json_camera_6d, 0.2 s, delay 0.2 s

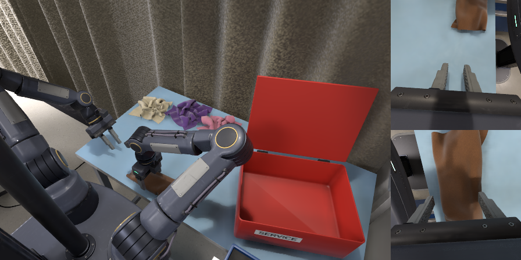R -172 186 966, 0 70 72, 53 -61 59, 84. L -345 60 1069, 49 79 36, -54 61 -59, 29. Base. Camera 868, 0 -70 -72
{"right": {"position": [-0.172, 0.186, 0.966], "rotation": [-0.845, -0.383, 0.373, 0.535, -0.608, 0.587], "gripper": 0.084}, "left": {"position": [-0.345, 0.060, 1.069], "rotation": [0.684, -0.091, -0.724, -0.539, 0.605, -0.586], "gripper": 0.029}, "base": [0.000, 0.000, 0.000]}

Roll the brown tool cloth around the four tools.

{"right": {"position": [-0.172, 0.191, 0.970], "rotation": [-0.845, -0.382, 0.373, 0.534, -0.609, 0.587], "gripper": 0.084}, "left": {"position": [-0.352, 0.074, 1.059], "rotation": [0.648, -0.146, -0.748, -0.539, 0.606, -0.586], "gripper": 0.090}, "base": [0.000, 0.000, 0.000]}
